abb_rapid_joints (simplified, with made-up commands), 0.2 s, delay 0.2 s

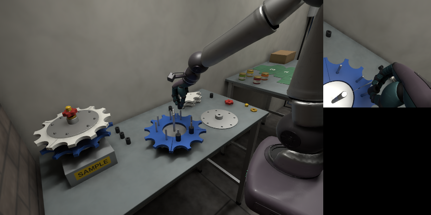R joints 24 7 19 117 -34 24 46, 499 -68 1004, 0 0 -100, 91 -41 0, 14, tips 15 33 124, 23 62 125, 6 62 125, -10 43 56, -22 42 51. Torso joints 645. Base. Camera 112 516 1374, 57 -67 -48, -79 -61 -8
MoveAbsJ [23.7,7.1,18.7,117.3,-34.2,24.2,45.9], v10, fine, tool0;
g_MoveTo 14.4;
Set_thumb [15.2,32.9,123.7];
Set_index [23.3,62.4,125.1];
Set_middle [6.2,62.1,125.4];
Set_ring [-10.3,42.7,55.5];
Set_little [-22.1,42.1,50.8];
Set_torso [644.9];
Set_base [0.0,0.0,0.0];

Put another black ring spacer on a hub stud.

MoveAbsJ [22.1,8.4,17.0,119.2,-39.3,21.2,51.3], v50, fine, tool0;
g_MoveTo 0.0;
Set_thumb [15.9,42.9,120.8];
Set_index [22.6,58.0,123.9];
Set_middle [6.1,56.1,123.2];
Set_ring [-10.6,42.2,56.0];
Set_little [-21.7,42.1,50.9];
Set_base [-0.1,-0.1,0.0];
